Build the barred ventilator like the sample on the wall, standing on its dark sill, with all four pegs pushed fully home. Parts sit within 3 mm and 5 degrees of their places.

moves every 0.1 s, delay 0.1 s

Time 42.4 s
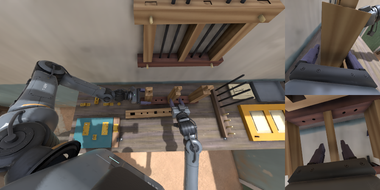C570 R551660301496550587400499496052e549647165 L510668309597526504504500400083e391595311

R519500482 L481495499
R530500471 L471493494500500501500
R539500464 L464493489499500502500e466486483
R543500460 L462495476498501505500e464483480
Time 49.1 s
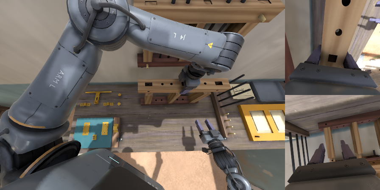C570 R590659266496550587400499496052e568628135 L550621309499600499503499400065e478532301

L501506503
L500504501
hold
hold
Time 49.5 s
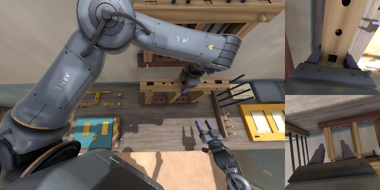C570 R594660266496550587400499496052e573628134 L556625310500600500503500400065e484535300

hold
L500502501
L501507501
L501509500501499500500
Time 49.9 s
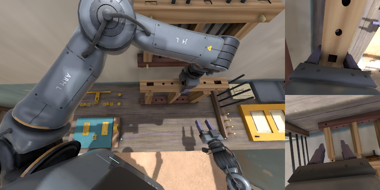C570 R589659266496550587400499496052e568628135 L551626311500600500504500400065e480535301

L501507500
L500504500
L499503500
L500502500
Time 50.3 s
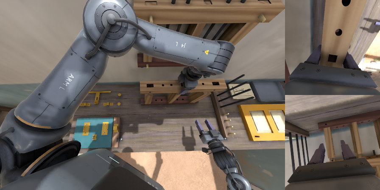C570 R589659266496550587400499496052e568628135 L551629310500600501504501400065e480537302

hold
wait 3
L500499500
L500502500
L500507500
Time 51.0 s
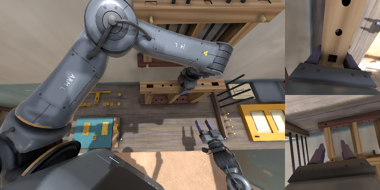C570 R589659266496550587400499496052e568628135 L551630310500600501504501400065e480538302

L500511500
L500513501
L500512501
L500508500
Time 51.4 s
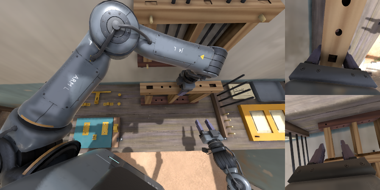C570 R589659266496550586400499496052e568628135 L551636310500600501504501400065e481541303

L500506500500500500517
hold
hold
hold
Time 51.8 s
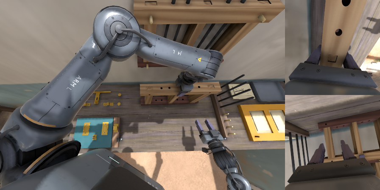C570 R590659266496550587400499496052e568628135 L551639310500600501504501400065e481543303

hold
hold
hold
hold
R509495503 L500493500
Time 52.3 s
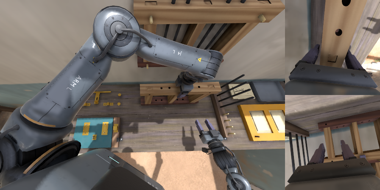C570 R590659266496550587400499496052e568628135 L551639310500600501504501400082e481543303

R520489506 L500483500
R534480511501501500500 L499472500
R543474514502501500493 L494466497
R547472515502500500500 L485466492
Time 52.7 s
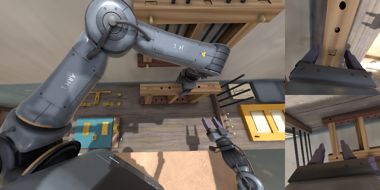C570 R600653270497549587400499497052e575626139 L550630310500600501504501400082e480538303

R548472514502500500487 L474469487
R547472514502500500500 L464472482499500500500
R547472515502500500486 L457475478e458476512
R547472515502501500500 L455476477e458470504
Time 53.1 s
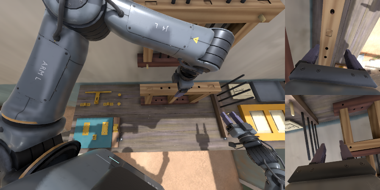C570 R621641277496546589400499496039e590621148 L538616304501600501504500400082e468528306

R547472514502501500500 L456477477e460473501
R547473514502500500500 L465482481
R546473514502500500500 L476487487
R537478511 L488494494
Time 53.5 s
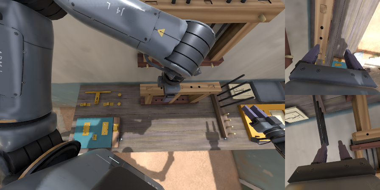C570 R647629282497543590400499497038e607614158 L526608294501600501504501400082e456519307

R524485507 L496499498
R511494504
R504498501 L500500500
hold
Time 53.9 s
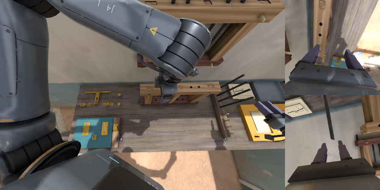C570 R652623286497543590400499497038e608607166 L519606294500600500504500400082e448517308

hold
hold
hold
R499505510501500499500
R499510520
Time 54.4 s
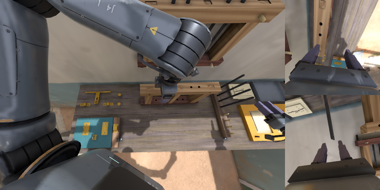C570 R652623286497543590400499497038e608607166 L519606294500600500504500400082e448517308

R498512526
R499511526500501500462
R500509521
R500506514
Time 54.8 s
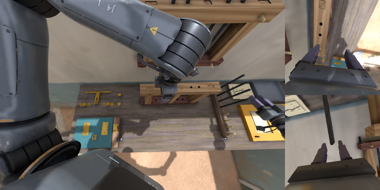C570 R651628297498542591400500498038e608610175 L519606294500600500504500400082e448517308

R500503506
hold
hold
hold
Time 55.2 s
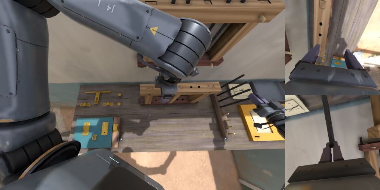C570 R651629300498542591400500498011e608610178 L519606294500600500504500400082e448517308

hold
hold
R500493500
R500484500
R501473500
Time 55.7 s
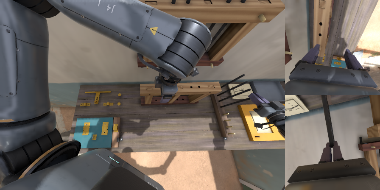C570 R651628300498542591400500498011e608610178 L519606294500600500504500400082e448517308

R500466500
R496463497501499500500
R491462492501498500500
R482461484500496499500
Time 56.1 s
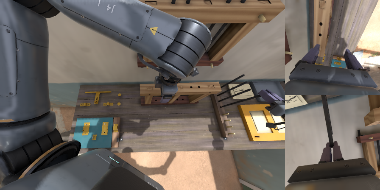C570 R650613299497542591400499497011e610606178 L519606294500600500504500400082e448517308

R473460478500495499500
R468459473501495500500
R465458471501494500500e501492480
R465459472500493500500e502487480
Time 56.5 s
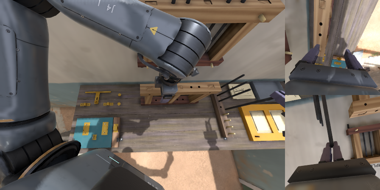C570 R638595288491542590400500490011e612601170 L519606294500600500504500400082e448517308

R464458474500493500500e503479475
R462458479501493500500e505470475
R459459485500493500500e505472483
R456459493500493500500e506475494
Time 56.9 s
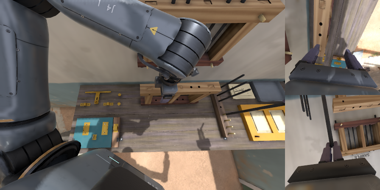C570 R621577278482542589402500481011e614592160 L519606294500600500504500400082e448517308

R454459499501493500500e508478507
R456465505501493500500e508482512
R459469510501493499500e509477516
R462475517501493500500e509481525
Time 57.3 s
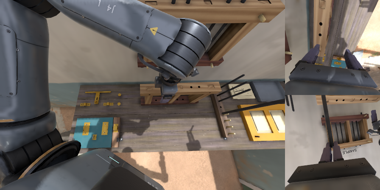C570 R602561278474542587404500471011e617582161 L519606294500600500504500400082e448517308

R465481523501493500500e508492538
R464485530501493500500e507492546
R462489539500492500500e505487549
R462493545500492500500e501489553
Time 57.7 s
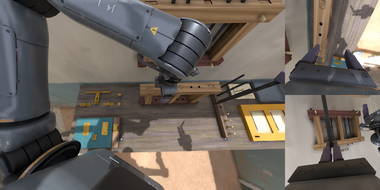C570 R585554289465542584408500461011e620576176 L519606294500600500504500400082e448517308

R463495547501492500500e496494557
R465496545501492501500
R471499537500494501500
R479503527500496500500
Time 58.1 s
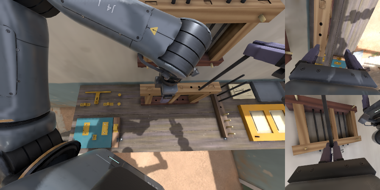C570 R569552309455542579413500450011e619572200 L519606294500600500504500400082e448517308

R489507515500497500500
R496509506
R500507501
R500505500
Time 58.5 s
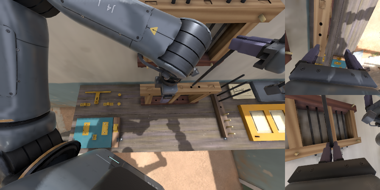C570 R565555315452542577415500447011e616573209 L519606294500600500504500400082e448517308

L500500500
hold
hold
R501504499
R501509499499500500500
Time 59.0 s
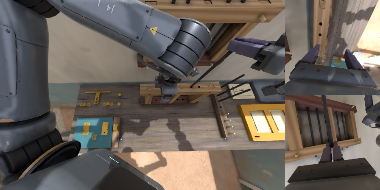C570 R565556315452542577415500447011e616574209 L519606294500600500504500400082e448517308

R501511500
R500511500
R500508500
R500505500
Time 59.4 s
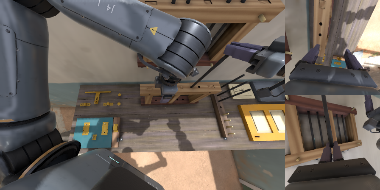C570 R565561314452543577415500447011e617577207 L519606294500600500504500400082e448517308

hold
hold
hold
R501506500
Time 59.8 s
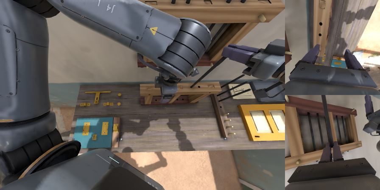C570 R565562314452543577415500447011e617578206 L519606294500600500504500400082e448517308

R501514500
R500526500
R500535500
R500542500
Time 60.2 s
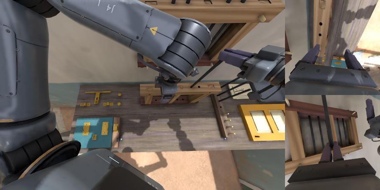C570 R565569315452543577415500447011e617581204 L519606294500600500504500400082e448517308

R500545500
R500547500
R500546500
R500546499
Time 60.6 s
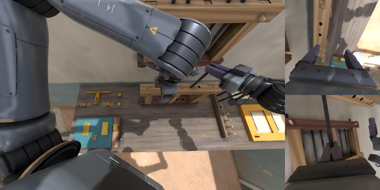C570 R565588315452543577415500447011e615591197 L519606294500600500504500400082e448517308

R500546499
R500545500
R500541500e496511490
R501530500
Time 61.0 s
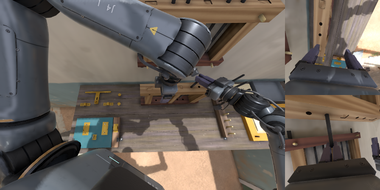C570 R565609315452543577415500447011e613600191 L519606294500600500504500400082e448517308

R501518499
R500508500
R500502500
hold
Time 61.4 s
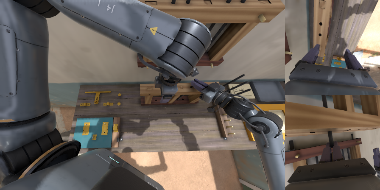C570 R565619315452543577415500447011e612602189 L519606294500600500504500400082e448517308

hold
R500500500500500500504
R500502500
R500506499501500500500
R500510499
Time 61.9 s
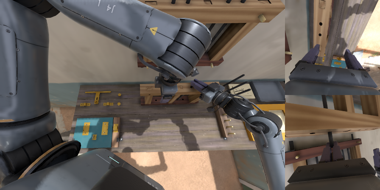C570 R565619315452543577415500447011e612603189 L519606294500600500504500400082e448517308

R500513500
R500513500
R500510500
R500507500500500500517
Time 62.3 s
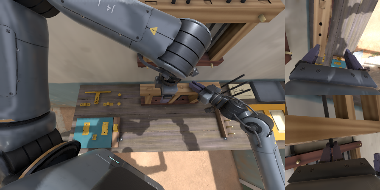C570 R565624314452542577415500447011e611605188 L519606294500600500504500400082e448517308

hold
hold
R500503499
hold
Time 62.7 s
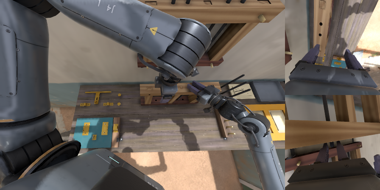C570 R565626315452542577415500447028e611605187 L519606294500600500504500400082e448517308

hold
R501494497
R505486495499501500500
R516481493500505499500
R529483492500510500500
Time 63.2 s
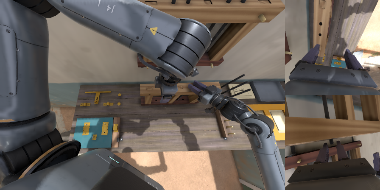C570 R571624313453542577415500448028e616605186 L524607293500600500504500400082e453518307

R544491491500516500500
R555500491500520500505
R560504491500522500500
R561504491500523500509
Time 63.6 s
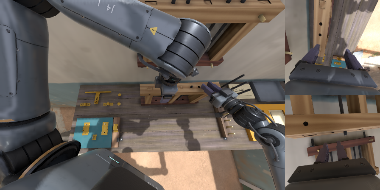C570 R584619310471542586405500468028e614599176 L519606294500600500504500400082e448517308

R561504491500524500500
R561504490500524500500e501490484
R561503489500523500500
R561504489500523500500
